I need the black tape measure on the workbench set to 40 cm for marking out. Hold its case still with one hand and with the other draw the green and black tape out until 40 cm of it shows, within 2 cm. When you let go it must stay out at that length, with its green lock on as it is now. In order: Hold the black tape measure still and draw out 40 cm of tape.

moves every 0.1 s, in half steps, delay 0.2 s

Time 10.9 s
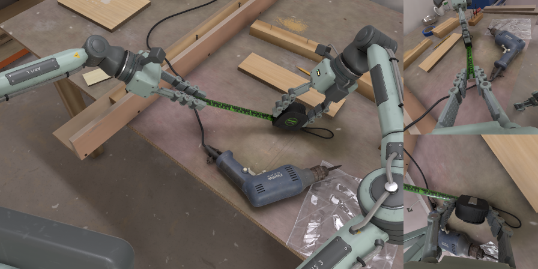C554 R554664383453588501588547498072e564610299 L494649384583556499498500400018e383604326

L392466503e431478473
L395468503
L402470503
L416474502
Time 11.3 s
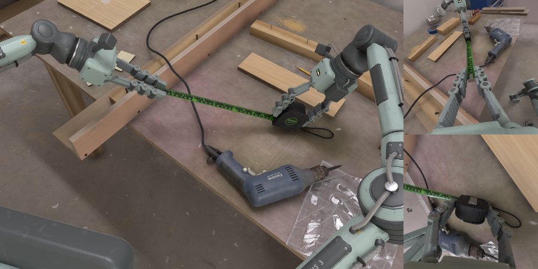C554 R554664383454589501589546498072e564610299 L472641384582557499498500400018e366600320

L439480501
R502498499500500504500 L463488502
R500500500500500496500 L482496502
R497502499499500484500
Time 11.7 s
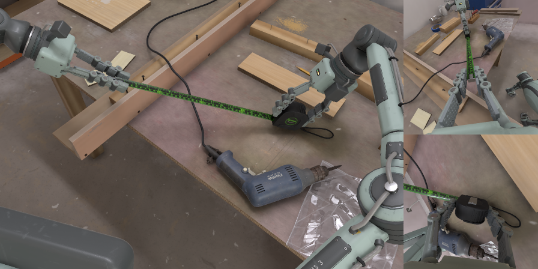C554 R554664383454589501589546498072e564610299 L454635385582557498498500400018e355599316

R497506499500500474500
R497506499500500474500
R500502500501500490500 L493496500
R504500500499500498500 L493494500
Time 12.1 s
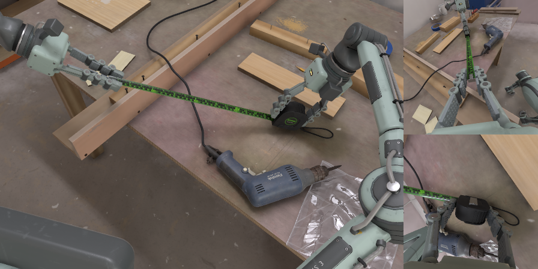C554 R553664383464593501593536498072e563607298 L452634385582557498498500400018e354599315

R504498500500500500500 L491494501
R504500500
hold
hold
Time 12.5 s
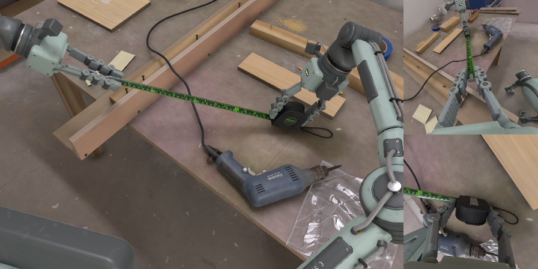C554 R553664383465594501594535498072e563606298 L451634385582557498498500400018e354599315

L492498503500500500526
hold
hold
L493496500
Le502490496
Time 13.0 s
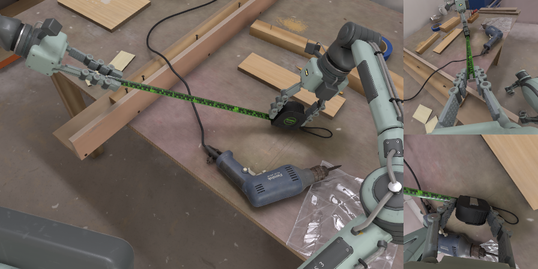C554 R553664383465594501594535498072e563606298 L451634385582557498498500400019e354599315

L502500499
hold
hold
L494496499
